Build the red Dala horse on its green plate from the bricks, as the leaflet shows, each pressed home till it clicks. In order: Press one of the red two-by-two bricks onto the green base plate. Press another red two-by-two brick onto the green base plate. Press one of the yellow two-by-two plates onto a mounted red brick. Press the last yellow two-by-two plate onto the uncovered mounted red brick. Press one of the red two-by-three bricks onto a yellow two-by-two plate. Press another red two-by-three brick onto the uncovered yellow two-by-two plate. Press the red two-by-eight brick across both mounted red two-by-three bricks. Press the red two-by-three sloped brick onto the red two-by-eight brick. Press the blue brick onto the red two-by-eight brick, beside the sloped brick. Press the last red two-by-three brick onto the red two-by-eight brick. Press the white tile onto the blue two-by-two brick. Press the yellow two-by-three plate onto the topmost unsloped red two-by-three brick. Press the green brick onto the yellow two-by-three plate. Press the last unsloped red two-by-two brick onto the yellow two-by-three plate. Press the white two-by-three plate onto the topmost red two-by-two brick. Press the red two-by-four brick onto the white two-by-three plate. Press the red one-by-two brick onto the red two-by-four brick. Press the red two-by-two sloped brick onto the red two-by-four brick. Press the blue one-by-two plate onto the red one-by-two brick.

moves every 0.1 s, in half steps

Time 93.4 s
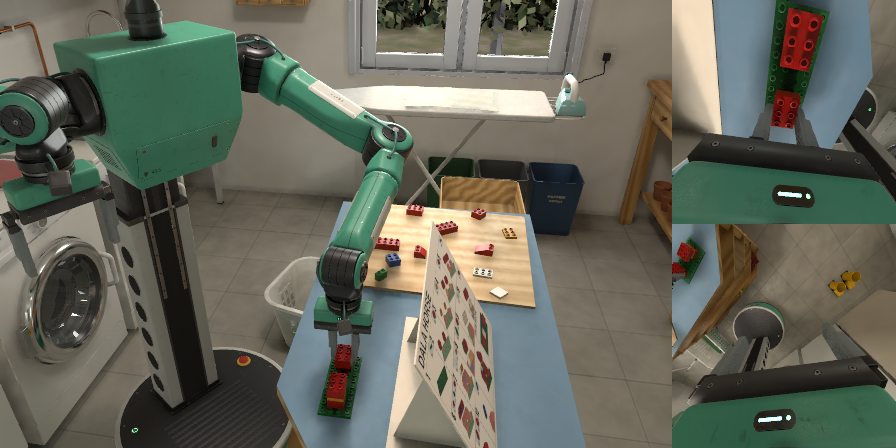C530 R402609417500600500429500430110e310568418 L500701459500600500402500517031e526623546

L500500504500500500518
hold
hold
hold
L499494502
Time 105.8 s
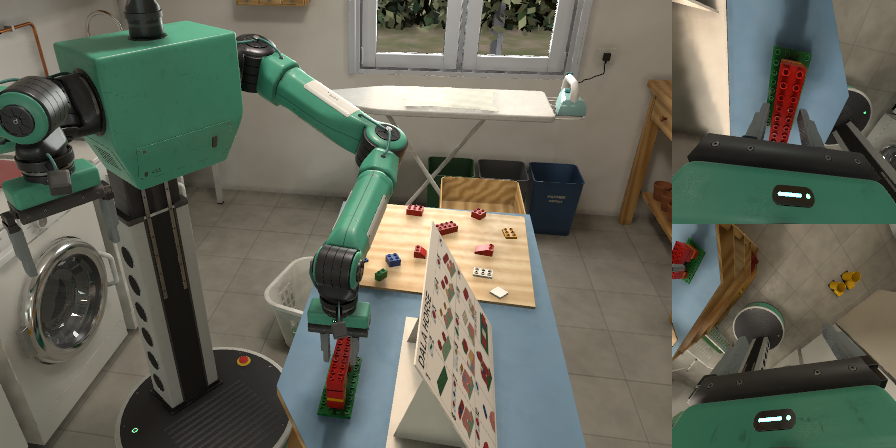C530 R402609417500600500429500430110e310568418 L498692447500600500402500518042e522619536

L501470503
L501480503
hold
L499498504
L499498504500500500460
L499498504500500500460
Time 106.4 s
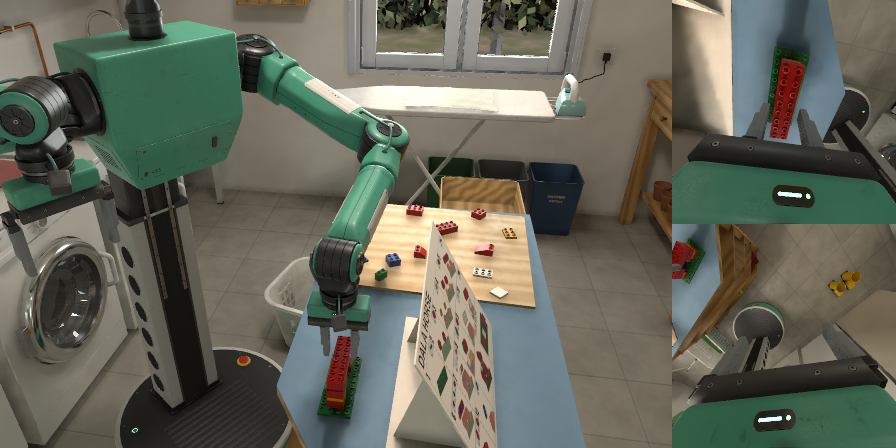C530 R402609417500600500429500430110e310568418 L498688447500600500402500517036e523618536

L500498504500500500464
hold
L499500502
L499504502
L499510502
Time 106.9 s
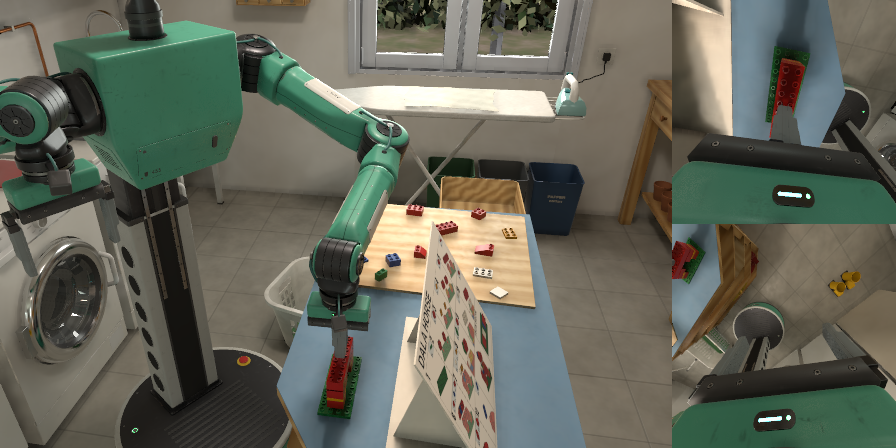C530 R402609417500600500429500430110e310568418 L498689447500600500402500517000e523618536

L501512503
L500512504
L500514504
L500520504
L500524504
